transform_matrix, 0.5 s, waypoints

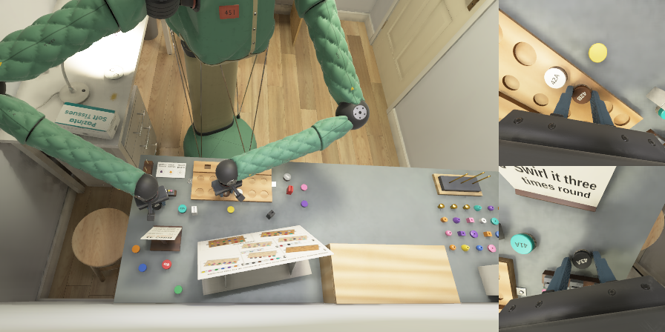R 510 -489 21, 0 0 -100, 0 -100 0, 42. L 568 -214 29, 0 0 -100, 0 -100 0, 33. Base. Camera 918 -396 1143, -34 26 -90, 41 91 10
right matrix: 1.000 0.000 -0.003 0.510 0.000 -1.000 0.003 -0.489 -0.003 -0.003 -1.000 0.021; gripper: 0.042
left matrix: 1.000 -0.001 0.004 0.568 -0.001 -1.000 -0.002 -0.214 0.004 0.002 -1.000 0.029; gripper: 0.033
base: 0.000 0.000 0.000

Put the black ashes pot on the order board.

right matrix: 1.000 0.000 0.005 0.510 0.000 -1.000 0.006 -0.489 0.005 -0.006 -1.000 0.021; gripper: 0.027
left matrix: 1.000 -0.001 0.005 0.568 -0.001 -1.000 -0.002 -0.214 0.005 0.002 -1.000 0.028; gripper: 0.048
